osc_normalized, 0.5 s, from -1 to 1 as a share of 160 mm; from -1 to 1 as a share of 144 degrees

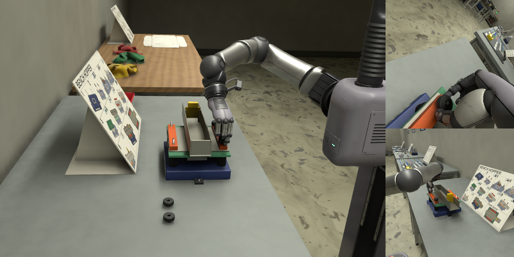R 413 -45 107, 0 -2 -100, -14 99 -2, 9, tips 11 24 104, 14 55 105, 5 36 60, -9 34 54. Base. Camera 617 876 522, -12 -92 -38, -99 11 4

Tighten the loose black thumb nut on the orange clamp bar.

[-0.001, 0.008, 0.004, 0.001, -0.002, -0.349, 1.00, -0.017, -0.066, 0.071, -0.019, 0.049, 0.066, 0.001, 0.000, -0.020, 0.000, 0.000, -0.018, 0.000, 0.000, 0.000]
